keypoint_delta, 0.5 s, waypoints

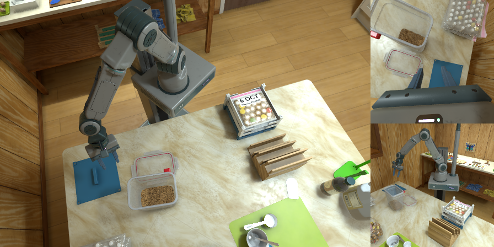R -326 917 267, 7 93 -36, -82 -16 -55, 46. Base. Camera 1196, -2 90 43, 100 2 0

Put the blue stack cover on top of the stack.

R323610561520489482504508512 B500500500
